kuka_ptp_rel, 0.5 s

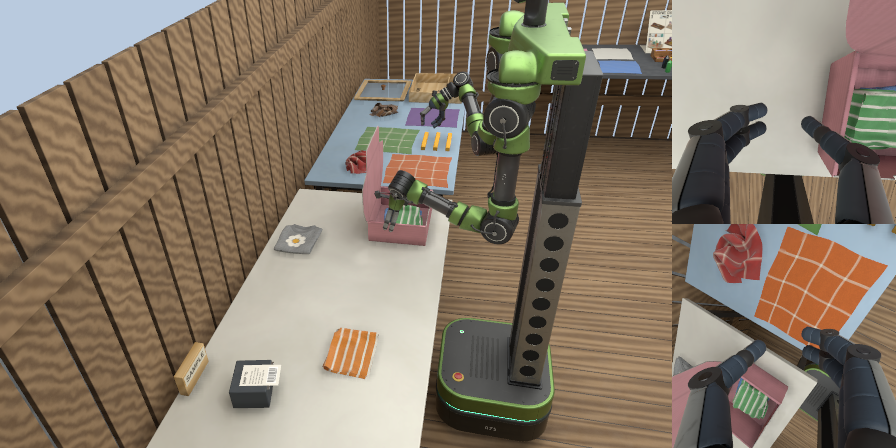R joints 68 12 108 60 -103 100, 380 -603 292, 37 -8 -92, -81 -51 -28, 40, tips 0 -29 146, 12 28 146, -12 28 147. L joints -15 -8 116 35 -83 104, 452 61 176, 26 -1 -97, 0 -100 1, 38, tips 0 28 145, 12 -27 146, -12 -27 147. Torso joints 757. Base. Camera 167 1668 1299, 24 -79 -56, -97 -25 -7

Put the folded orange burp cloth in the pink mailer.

R: GRIP(39.4)
L: PTP_REL {A1 14.25, A2 -0.78, A3 -1.89, A4 4.50, A5 -6.41, A6 -12.38}
L: GRIP(37.6)
